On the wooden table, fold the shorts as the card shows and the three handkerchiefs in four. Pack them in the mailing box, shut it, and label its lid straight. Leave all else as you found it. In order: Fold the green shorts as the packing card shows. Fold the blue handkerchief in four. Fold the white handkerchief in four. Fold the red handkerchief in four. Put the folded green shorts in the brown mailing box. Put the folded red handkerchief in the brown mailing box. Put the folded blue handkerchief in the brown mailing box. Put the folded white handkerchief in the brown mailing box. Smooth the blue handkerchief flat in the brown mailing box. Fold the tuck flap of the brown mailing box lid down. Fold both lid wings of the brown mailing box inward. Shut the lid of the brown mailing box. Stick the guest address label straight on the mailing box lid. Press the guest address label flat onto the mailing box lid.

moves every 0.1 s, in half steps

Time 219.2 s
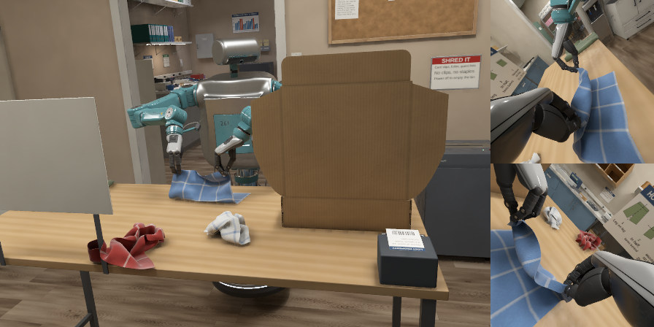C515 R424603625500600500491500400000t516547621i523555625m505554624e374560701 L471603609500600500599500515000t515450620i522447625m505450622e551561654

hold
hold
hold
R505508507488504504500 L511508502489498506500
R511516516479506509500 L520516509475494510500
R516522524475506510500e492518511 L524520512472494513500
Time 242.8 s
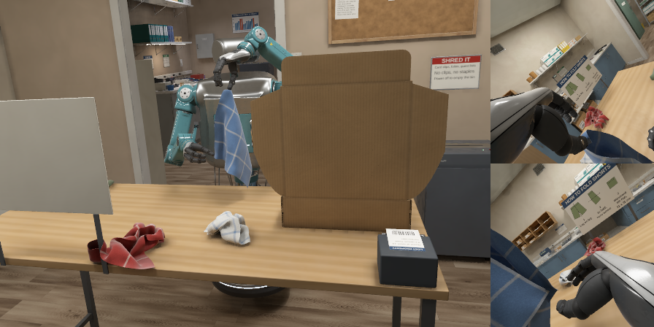C515 R453590623583518446446500416040t515519624i521574625m504574625e402615730 L475525611477594474562534571039t515480624i521426626m504426625e555534655

hold
hold
R505496491500494500500
R512494484500488500500
R513494480500484500500
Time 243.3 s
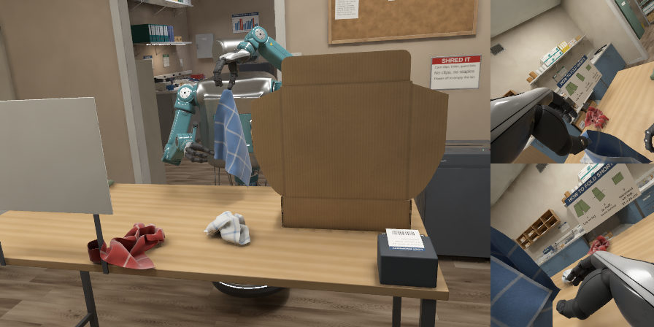C515 R455590621586518451451500413040t515519624i521574625m504574625e400613728 L475525611477594474562534571039t515480624i521426626m504426625e555534655

R513494480500484500500
R513492480500484500500
R513494482500486500500e470468466
R517496483500492500500
R522498486
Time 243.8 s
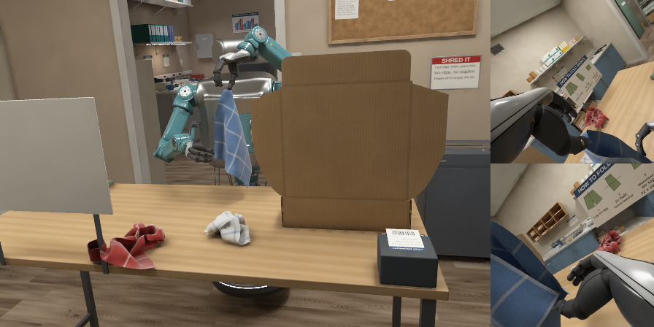C515 R459588617590517461460500408040t515519624i521574625m504574625e394606719 L475525611478594474562534571039t515480624i521426626m504426625e555534654

R527498490
R525498490
R515500493500500500500
hold
hold
hold
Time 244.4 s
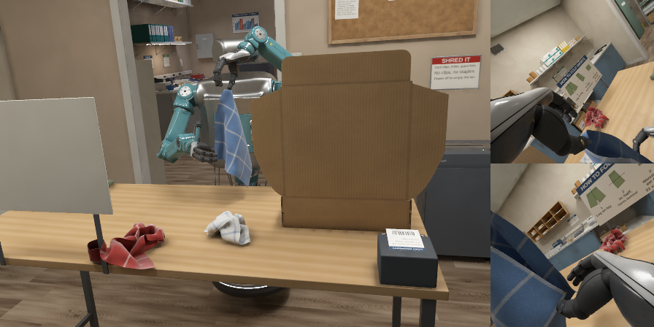C515 R463588615590517461461500408040t515519624i521574625m504574625e398606717 L475525611477594474562534571039t515480624i521426626m504426625e555534654

hold
Rt500505500i500495500m500495500
hold
Ri500495500m500495500
Rt500504500i500496500m500496500
Rt500501500i500498500m500499500
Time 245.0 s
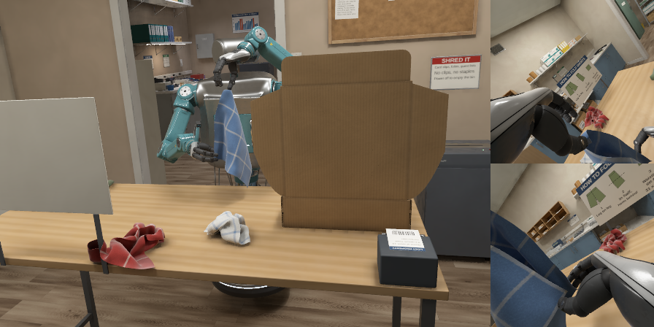C515 R463588615590517461461500408028t515525624i521568626m504568625e398606717 L475525611477594474562534571039t515480624i521426626m504426625e555534654

Rt500505499i500496499m500498499
Rt500499500i500499500m500500501
Rt500503500i500497500m500499500
Rt500500501i500500501
Rt500504500i500495500m500494500
Rt500504500i500495500m500495500
Rt500505500i500495500m500495500
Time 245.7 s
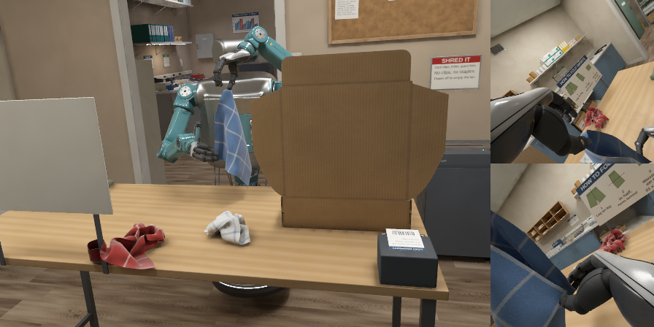C515 R463588615590517461461500408017t516530624i521561626m504563625e398606717 L475525611477594474562534571039t515480624i521426626m504426625e555534654

Rt500504500i500497500m500496500
Rt499504500
Rt500504499i500496499
Rt500508498i500493498m500497499
Rt501511496i499491497m500496498
